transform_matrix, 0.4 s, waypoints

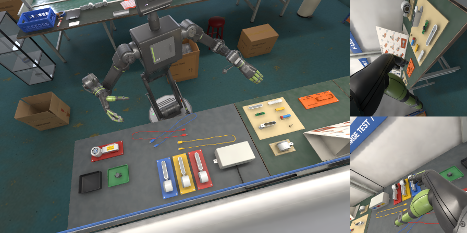R 388 -366 362, 52 77 -37, 77 -61 -18, 96, tips 15 -12 123, 21 106 124, 4 106 125, -13 107 122, -28 104 102. L 450 493 165, 6 73 -68, -100 9 1, 96, tips 15 12 123, 21 -106 124, 4 -106 125, -13 -107 122, -28 -104 102. Base. Camera 921 -298 1043, -46 17 -87, 47 88 -7
right matrix: 0.369 0.772 0.517 0.388 0.195 -0.608 0.769 -0.366 0.909 -0.183 -0.375 0.362; gripper: 0.096; thumb: 0.015 -0.012 0.123; index: 0.021 0.106 0.124; middle: 0.004 0.106 0.125; ring: -0.013 0.107 0.122; little: -0.028 0.104 0.102
left matrix: -0.068 -0.996 0.061 0.450 -0.674 0.091 0.733 0.493 -0.736 0.009 -0.677 0.165; gripper: 0.096; thumb: 0.015 0.012 0.123; index: 0.021 -0.106 0.124; middle: 0.004 -0.106 0.125; ring: -0.013 -0.107 0.122; little: -0.028 -0.104 0.102
base: 0.000 0.000 0.000

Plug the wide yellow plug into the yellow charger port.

right matrix: 0.368 0.772 0.518 0.388 0.195 -0.608 0.769 -0.366 0.909 -0.183 -0.375 0.362; gripper: 0.077; index: 0.016 0.106 0.124; middle: 0.005 0.049 0.098; ring: -0.012 0.054 0.109; little: -0.025 0.067 0.108
left matrix: -0.068 -0.996 0.061 0.450 -0.674 0.091 0.733 0.493 -0.736 0.009 -0.677 0.164
